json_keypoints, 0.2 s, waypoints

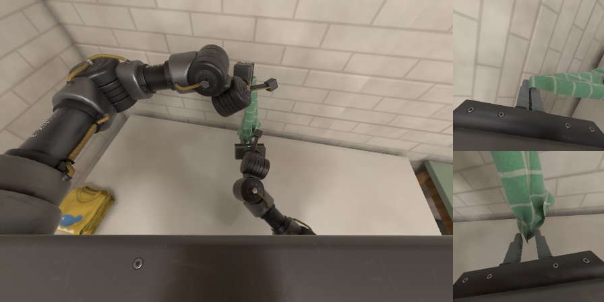R 544 -85 984, 84 2 -54, 2 -100 0, 26. L 627 -75 1236, 89 -31 -33, -34 2 -94, 2. Base. Head 0 57. Camera 120 0 1572, 54 0 -84, 0 -100 0
{"right": {"points": [442.9, -86.6, 1049.3, 543.2, -61.6, 984.3, 544.1, -107.5, 984.2]}, "left": {"points": [519.5, -38.4, 1275.3, 623.0, -75.0, 1225.6, 630.4, -75.5, 1246.0]}, "base": [0.0, 0.0, 0.000], "head": [0.002, 0.999]}

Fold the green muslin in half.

{"right": {"points": [444.2, -82.2, 1050.7, 544.2, -69.4, 984.6, 544.6, -92.1, 984.8]}, "left": {"points": [519.4, -38.3, 1275.8, 623.0, -75.0, 1226.5, 629.9, -75.4, 1245.6]}}
